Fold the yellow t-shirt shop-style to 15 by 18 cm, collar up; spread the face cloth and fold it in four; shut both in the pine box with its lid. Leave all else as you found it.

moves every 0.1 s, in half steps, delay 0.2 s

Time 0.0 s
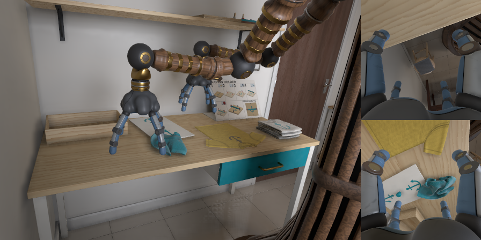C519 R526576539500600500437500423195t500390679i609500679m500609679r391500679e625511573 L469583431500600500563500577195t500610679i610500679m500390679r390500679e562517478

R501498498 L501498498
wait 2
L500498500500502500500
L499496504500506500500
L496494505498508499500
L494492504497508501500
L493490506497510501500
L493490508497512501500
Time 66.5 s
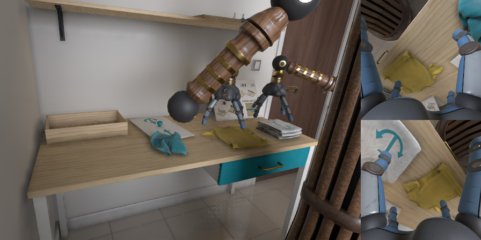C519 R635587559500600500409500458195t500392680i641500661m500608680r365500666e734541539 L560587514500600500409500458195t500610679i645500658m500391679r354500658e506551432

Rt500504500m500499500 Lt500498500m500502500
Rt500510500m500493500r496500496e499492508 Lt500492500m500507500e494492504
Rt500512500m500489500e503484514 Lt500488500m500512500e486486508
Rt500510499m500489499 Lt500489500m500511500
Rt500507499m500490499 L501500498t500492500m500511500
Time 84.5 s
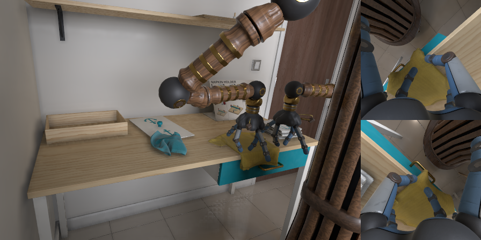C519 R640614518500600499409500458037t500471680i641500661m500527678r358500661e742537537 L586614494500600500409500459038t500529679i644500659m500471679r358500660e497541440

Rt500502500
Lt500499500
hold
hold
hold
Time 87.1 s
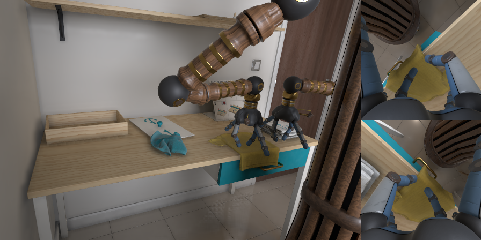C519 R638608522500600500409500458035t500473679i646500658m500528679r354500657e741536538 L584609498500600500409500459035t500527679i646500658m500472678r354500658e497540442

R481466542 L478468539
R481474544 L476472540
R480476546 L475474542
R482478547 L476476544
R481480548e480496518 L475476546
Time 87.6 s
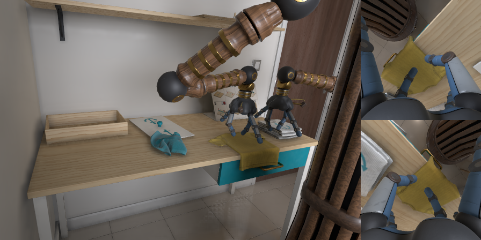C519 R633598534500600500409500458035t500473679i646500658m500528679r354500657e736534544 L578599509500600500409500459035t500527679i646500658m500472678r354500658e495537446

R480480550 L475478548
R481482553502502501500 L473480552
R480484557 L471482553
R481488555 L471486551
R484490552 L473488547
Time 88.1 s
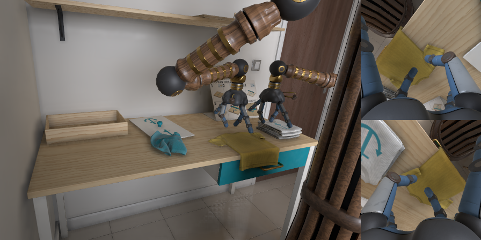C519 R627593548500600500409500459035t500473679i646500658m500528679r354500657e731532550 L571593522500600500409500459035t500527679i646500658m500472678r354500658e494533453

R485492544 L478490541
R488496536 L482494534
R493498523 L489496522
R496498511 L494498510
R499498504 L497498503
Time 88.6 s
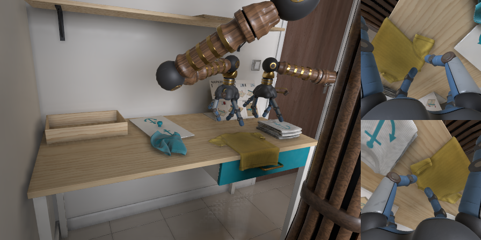C519 R622591562500600500409500459035t500473679i646500658m500528679r354500657e726529555 L564591535500600500409500459035t500527679i646500658m500472678r354500658e493529459

hold
hold
hold
Lt500512504i495500504m500488504r505500504
Lt500538508i484500512m500462508r516500512
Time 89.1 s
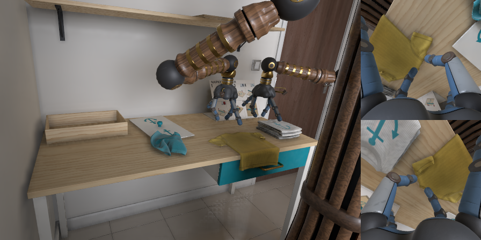C519 R622591564500600500409500459035t500473679i646500658m500528679r354500657e725529555 L563591537500600500409500459035t500527679i646500658m500472678r354500658e493529459

Lt500559505i472500517m500435504r528500517
R501498498 Lt500563497i470500516m500432496r530500516
Lt500545492i479500510m500453492r521500510
hold
Lt500509497
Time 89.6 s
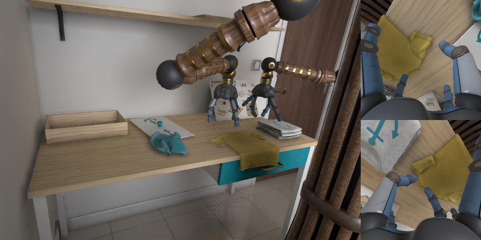C519 R622591564500600500409500459035t500473679i646500658m500528679r354500657e725529555 L563591537500600500409500459153t500586686i620500674m500413685r380500674e493529459

hold
hold
Rt500499500m500501500
Rt500486505i494500505m500514505r506500505
Rt500462507i483500513m500541508r518500513
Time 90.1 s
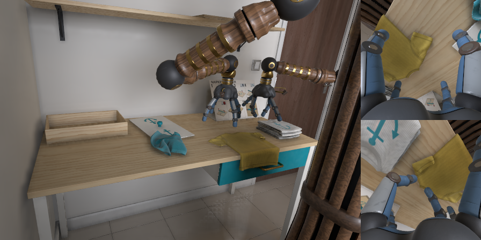C519 R622591564500600500409500459035t500473679i646500658m500528679r354500657e725529555 L563591537500600500409500459195t500610679i610500679m500391679r390500678e493529459

Rt500436503i471500518m500566503r529500518
Rt500442497i470500516m500566495r529500516
Rt500457493m500545492r520500510
Rr510500504
Rt500490497
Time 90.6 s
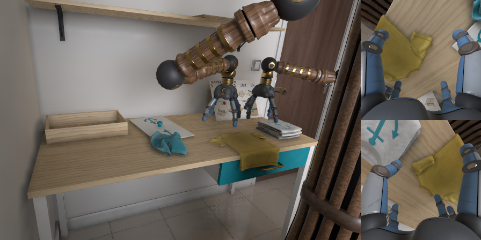C519 R622591564500600500409500459157t500412685i619500675m500588685r380500675e725529555 L563591537500600500409500459195t500610679i610500679m500391679r390500678e493529459

Rm500502499
hold
Lt500496500i495500500m500504500r505500500
R499498497500498500500 Lt500490500i490500500m500510500r510500500
R496498494500496500500 L498498495t500488500i488500500m500512500r512500500
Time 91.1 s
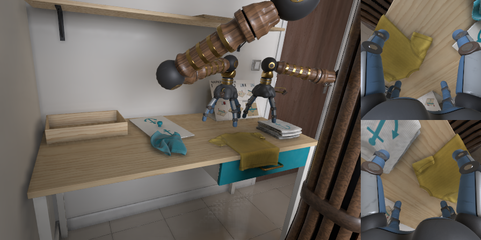C519 R622591564500600500409500459195t500390679i610500679m500610679r391500679e725529555 L563591537500600500409500459195t500610679i610500679m500391679r390500678e493529459

R494500493500496500500 L495500491t500490500i488500500m500511500r512500500
R491500490500494500500 L492500488t500493500i488500500m500511500r512500500
R488500487500492500500 L489498483t500495500i488500500m500511500r512500500
R484500485500488500500 L488498480t500495500i488500500m500511500r512500500
R482502485500486500500 L485500479t500494500i488500500m500511500r512500500
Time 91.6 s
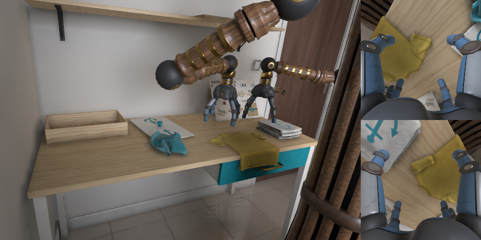C519 R621591563500600500410500456195t500390679i610500679m500610679r390500679e724529556 L562591536500600500409500459169t500595679i593500679m500407679r407500679e492529458

R481504482500486500500 L483500476t500492500i488500500m500512500r512500500
R478506480500484500500 L482500476t500491500i488500500m500512500r512500500
R478508479500484500500 L484500474t500491500i488500500m500512500r512500500
R480508479500482500500 L484500474t500491500i495500500m500511500r505500500
R481510482500482500500 L484500474t500490500i495500500m500505500r505500500
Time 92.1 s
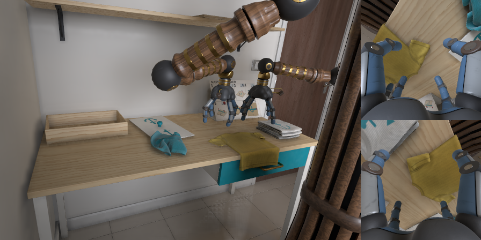C519 R615592559500600500417500444195t500390679i610500679m500610679r390500679e719528558 L557591530500600501409500459140t500584679i575500679m500425679r425500679e489529451

R481512482500484500500 L484502474t500490500i496500500m500504500r504500500
R481512482500484500500 L486502475t500490500
R481512482502484501500 L488500476t500497499i493500499m500508499r507500499
R483514483502482501500 L488500476t500499500i499500500m500501500r501500500
R486516482500482500500 L488502476t500498500i501500500m500499500
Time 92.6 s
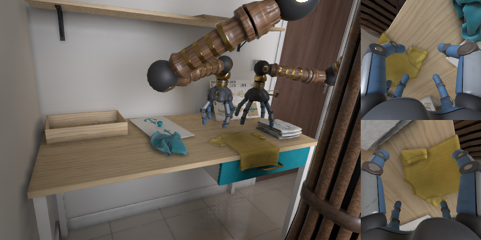C519 R610595554501600500427500431195t500390679i610500679m500610679r390500679e713528561 L553591523500600501409500459115t500569679i566500679m500434679r434500679e487528443

R485516483500484500500 L490502477t500497500
R483516483499484502500 L489502479i501500500
R485518483499484502500 L491502479
R487524484500484500500 L492504477
R488530487500484500500 L494504478
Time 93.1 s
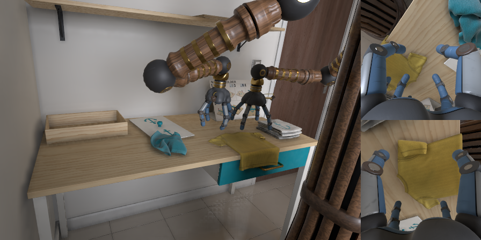C519 R605600549500600500440500420195t500390679i610500679m500610679r390500679e708528562 L549592517500600501409500459110t500566679i565500679m500436679r436500679e485527435

R486534486500482500500 L494506478
R489536485500484500500 L495506479
R491538486499486502500 L495506481
R492536488499486502500 L496506483
R494532489502488501500 L497504486
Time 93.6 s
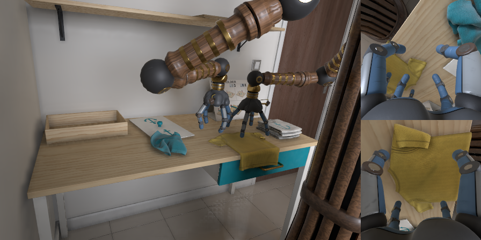C519 R601609546501600500453500412195t500390679i610500679m500610679r390500679e702529562 L547594512500600501409500459110t500565679i565500679m500436679r436500679e484527429

R495528491502490501500 L499504487
R497522492500492500500 L500504489
R498516493500494500500 L501502492
R499510497499496502500 L500500494
R501506498
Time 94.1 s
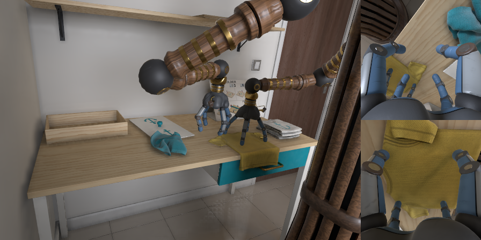C519 R598618543501600500463500407195t500390679i610500679m500610679r390500679e699531561 L546596508500600501409500459110t500565679i565500679m500436679r436500679e483526424

hold
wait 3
L503500499
R502498501
hold
L503498499
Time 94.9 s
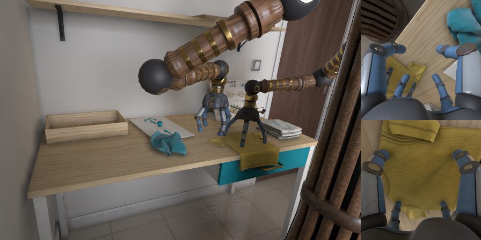C519 R598619543500600500465500406195t500390679i610500679m500610679r390500679e699532561 L546596507500600501409500459110t500565679i565500679m500436679r436500679e483526424

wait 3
R503500499
R503502499
R503502499
R503502499
hold
R503502499
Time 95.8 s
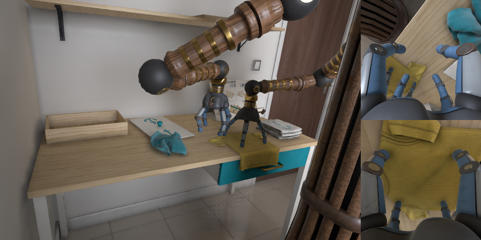C519 R598620543500600500465500406195t500390679i610500679m500610679r390500679e699532561 L546596507500600501409500459110t500565679i565500679m500436679r436500679e483526424

hold
R500500500
R498500506
R496502511
R497502514
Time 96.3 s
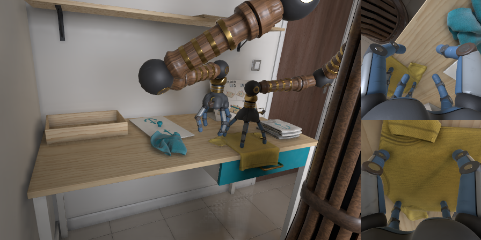C519 R598621543500600500465500406195t500390679i610500679m500610679r390500679e699532561 L546596507500600501409500459110t500565679i565500679m500436679r436500679e483526424

R496502516
R494502515
R495500513
R497502514
R497502514
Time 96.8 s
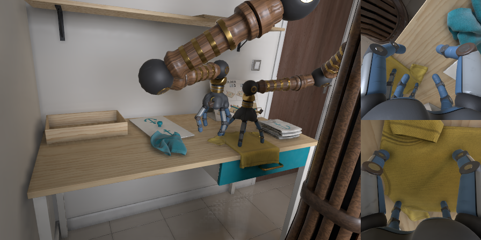C519 R596621547500600500465500406195t500390679i610500679m500610679r390500679e698531562 L546596507500600501409500459110t500565679i565500679m500436679r436500679e483526424

R495500513m500499500r500499500
R496502511t500501500
R498502506
hold
hold
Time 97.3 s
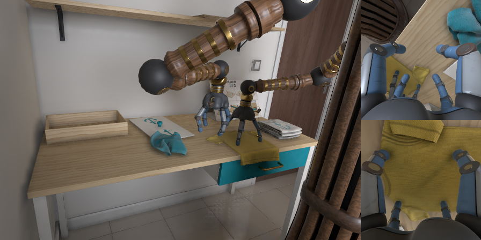C519 R595621551500600500465500406195t500390679i610500679m500610679r390500679e696531562 L546596507500600501409500459110t500565679i565500679m500436679r436500679e483526424

hold
hold
hold
Rr500499501
Ri499500501
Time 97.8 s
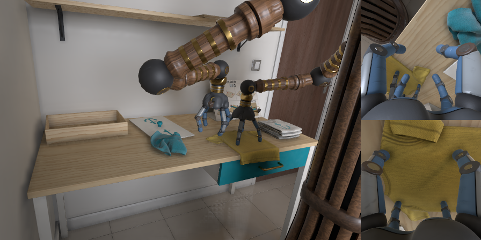C519 R594621551500600500465500406195t500391679i610500679m500610679r390500679e696531562 L546596507500600501409500459110t500565679i565500679m500436679r436500679e483526424

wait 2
Rt500499500
hold
R501502503
R496502511i498501500
R493502517r500499499
R493502519t500501500i498500500
R493502519
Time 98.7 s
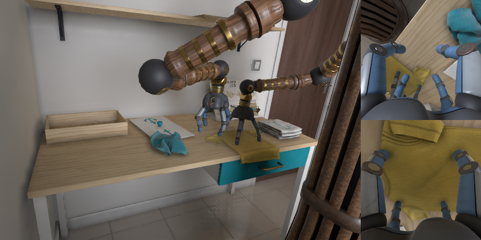C519 R594621553500600500465500406195t500390679i610500679m500610679r390500679e696530563 L546596507500600501409500459110t500565679i565500679m500436679r436500679e483526424

R493500519
R493500519
R493500519
R493500519r500500501
R493502519i500499500
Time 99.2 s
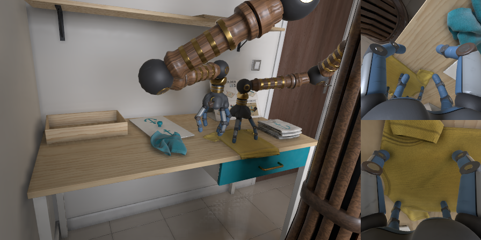C519 R591621558500600500465500406195t500391679i609501679m500610679r390499678e693529564 L546596507500600501409500459110t500565679i565500679m500436679r436500679e483526424

R493500519
R493502519t500500501r501500500
R493502519
R493500519t500500501i500500501
R493502519
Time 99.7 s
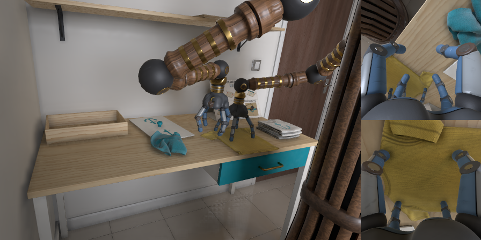C519 R588621563500600500465500406195t500390679i609500679m500610679r390500679e690528564 L546596507500600501409500459110t500565679i565500679m500436679r436500679e483526424

R493502519
R493500519500498500500
R493502519t500500499
R493502519500500500500
R495500519
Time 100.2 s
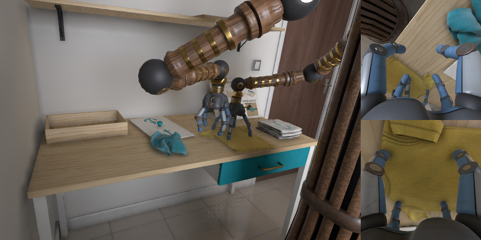C519 R586621569500600500466500406195t500390680i610500679m500610679r390500679e687527565 L546596507500600501409500459110t500565679i565500679m500436679r436500679e483526424

R493500519
R493502519r500499500
R493502519
R493502519i499499500
R495502513
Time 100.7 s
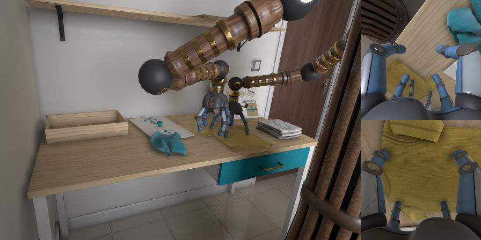C519 R583621574500600500466500406195t500390679i610500679m500610679r390500679e684526566 L546596507500600501409500459110t500565679i565500679m500436679r436500679e483526424

R500502506i498499500
R502500501i498500500m499499501
hold
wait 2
R503494499
R503488499i500501500
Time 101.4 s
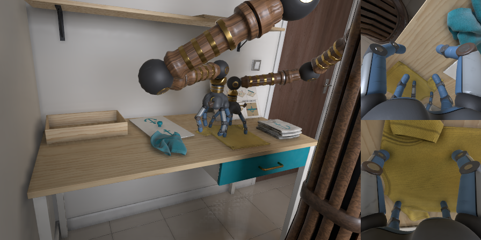C519 R582621577500600500466500406195t500390679i609500679m500610679r390500679e682525566 L546596507500600501409500459110t500565679i565500679m500436679r436500679e483526424

R503480499i501500500
R501476498i501500500m501500499
R501476498
R503482499r500501500
R502490501m500501500
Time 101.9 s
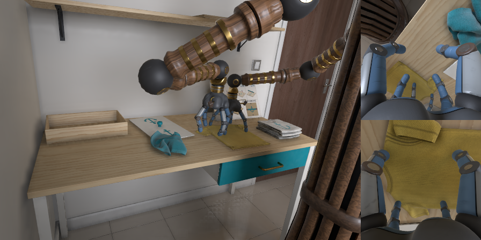C519 R582617577500600500466500406195t500390679i610500679m500609679r390499679e683524567 L546596507500600501409500459110t500565679i565500679m500436679r436500679e483526424

R503496499
hold
hold
R501498498t500503500i497500500m500497500r503500500 L504498500t500497500i497500500m500503500r503500500
R501496498t500509500i491500500m500491500r509500500 Lt500492500i492500500m500508500r508500500
R498494499t500512500i488500500m500488500r512500500 L507500498t500488500i488500500m500512500r512500500
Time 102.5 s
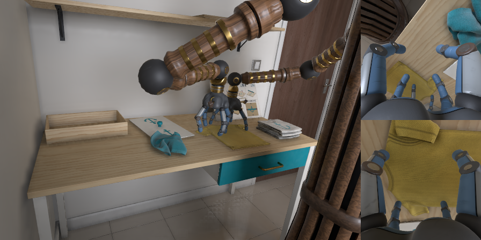C519 R582615577500600500465500406195t500390679i610500679m500610679r390500679e683523568 L546596507500600501409500459110t500565679i565500679m500436679r436500679e483526424

R496492499t500510500i489500500m500489500r511500500 L510500497t500488500i488500500m500512500r512500500
R495490496t500507500i489500500m500489500r511500500 L511500498t500488500i488500500m500512500r512500500
R493488495t500505500i489500500m500489500r511500500 L513500499t500488500i488500500m500512500r512500500
R491486496t500505500i489500500m500489500r511500500 L515500500t500488500i488500500m500512500r512500500
R489484496499502502500t500506500i489500500m500489500r511500500 L517500500498498499500t500488500i488500500m500512500r512500500
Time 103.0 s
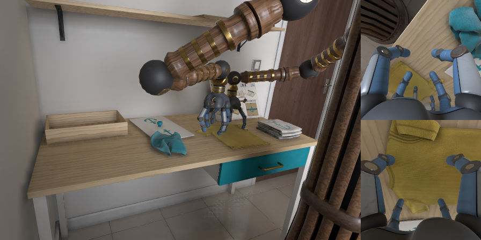C519 R580613577500600500465500406168t500405679i592500679m500593679r407500679e682523568 L548596507500600501409500459077t500548679i549500679m500451679r451500679e484527425

R489482496t500508500i489500500m500489500r511500500 L520500499t500488500i488500500m500512500r512500500
R489482496500500500500t500509500i489500500m500489500r512500500 L520502499t500497499i496500499m500504499r504500499
R489482496t500509500i489500500m500489500r511500500 L518502498t500489495i484500493m500516493r516500493
R487482495t500509500i495500500m500495500r505500500 L518500498t500497500i496500500m500504500r504500500
R487482495t500509500i496500500m500496500r504500500 L520500499t500494498i492500497m500509497r508500497
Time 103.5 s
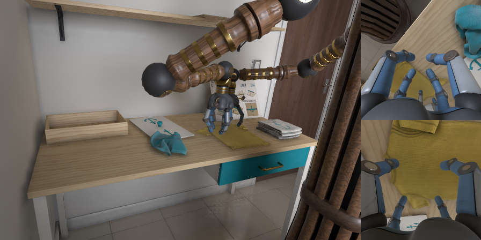C519 R576609576500600500465500406139t500417679i575500679m500576679r425500679e680521569 L552597508500600500409500458047t500533678i534500678m500466678r466500678e485529427

R489482496t500509500 L519500501t500488494i483500491m500518491r518500491
R491482496t500500499i493500499m500493499r507500499e487486506 L518500498t500502501i503500501m500497501r497500501
R489482496t500509499i481500497m500481497r519500497 L518502498t500498500i496500499m500504499r504500499
R487482495t500502500i498500500m500498500r502500500 L520502499t500508505i511500507m500488507r488500507
R489482496i506500501m500506501r494500501 L520500499499500502500t500500501i500500501m500500501r500500501
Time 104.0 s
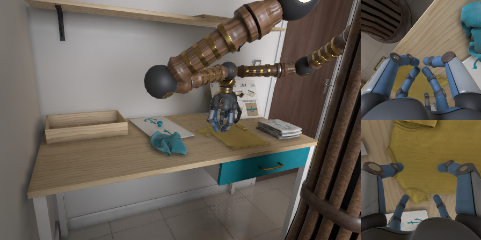C519 R573604575500600500465500406121t500427679i567500678m500567679r433500678e676519570 L556597508500600500409500458025t500524675i522500674m500479674r479500674e487531430

R489482496 L518500498t500505503i507500504m500493504r493500504
R489482496 L518502498t500503501m500495502
R489482496 L520502499
R489482496 L520500499
R491486496 L515500500
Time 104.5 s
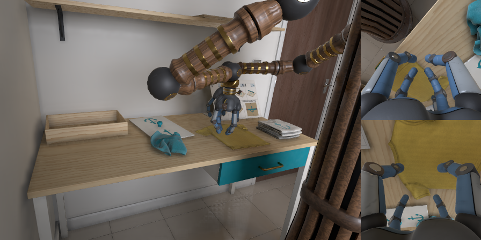C519 R569600574500600500465500406119t500430679i569500679m500569679r431500679e673517571 L561598508500600499409499458038t500529679i529500678m500472678r472500679e489533433

R493488497 L513500499
R495490496 L511500498
R495490496499500502500 L510500497
L507500498
R501496498
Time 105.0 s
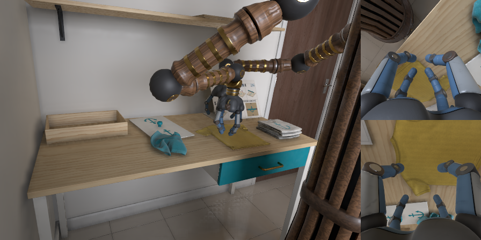C519 R566596573500600500465500406120t500430679i569500679m500569679r431500679e670515571 L564598508500600499409499458040t500530679i529500679m500470679r471500679e490534436

L504498500
hold
hold
hold
R499498497t500506500i494500500m500494500r506500500
R497498497t500511500i489500500m500489500r511500500 L502500501
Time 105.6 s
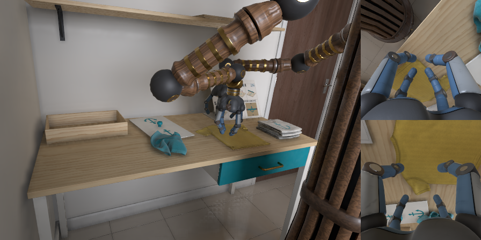C519 R566596573500600500465500406120t500430679i569500679m500569679r431500679e670515571 L565598508500600499409499458040t500530679i529500679m500470679r471500679e491535436

R495498496t500512500i488500500m500488500r512500500
R491500494t500512500i488500500m500488500r512500500 L504500501
R488500493t500512500i488500500m500488500r512500500 L505500504
R484502492t500512500i488500500m500487500r512500500 L506500507
R480504490t500512500i487500500m500487500r512500500 L506502507
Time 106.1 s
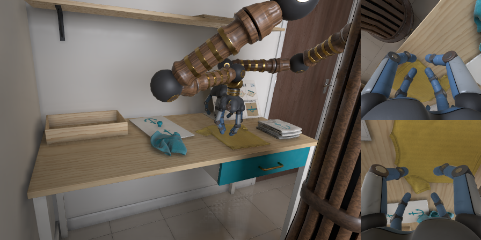C519 R563596572500600500465499406091t500445679i556500679m500556679r445500679e668515571 L565599509500600499409499458040t500530679i529500679m500470679r471500679e491535437

R477504487t500512500i487500500m500487500r513500500 L506504507
R477504487t500512500i487500500m500487500r513500500 L508504507
R477506487t500511500i488500500m500488500r513500500 L510506508
R477508489t500507497i490500496m500490496r510500496e468498494 L510508508
R477510489t500502500i498500500m500497500r502500500e468496494 L508508507
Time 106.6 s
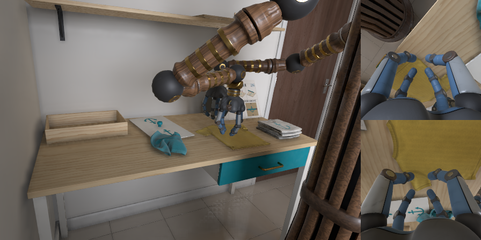C519 R557598569500600500465499406052t500465679i537500679m500536679r464500679e662516569 L566600511500600499409499458040t500530679i529500679m500470679r471500679e492536439

R478510489t500503499i495500498m500495498r505500498 L505508509
R481510488t500511496i484500493m500484493r516500493 L507508509503502499500
R481510488t500499500i501500500m500500501r499500500 L508510507
R480512490t500505498i493500497m500492497r507500497 L509510506
R482512491t500495503i508500504m500509504r492500504 L509510506
